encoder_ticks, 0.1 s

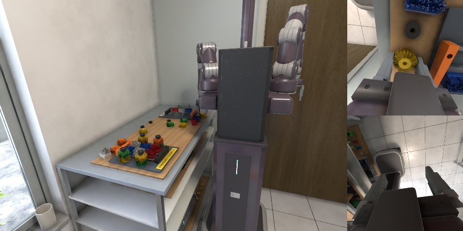R joints 20 6 28 126 0 20 -20, 307 -277 191, 0 0 -100, 0 -100 0, 94. L joints 23 37 38 103 2 2 149, 338 307 28, 0 0 -100, 8 100 0, 53. Torso joints 785. Base. Camera -1042 -30 494, 87 37 -31, 38 -92 -5
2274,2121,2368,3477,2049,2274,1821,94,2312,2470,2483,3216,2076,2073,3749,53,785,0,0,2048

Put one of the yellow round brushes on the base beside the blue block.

2274,2121,2368,3477,2049,2274,1821,94,2311,2471,2483,3216,2074,2073,3751,47,785,0,0,2048
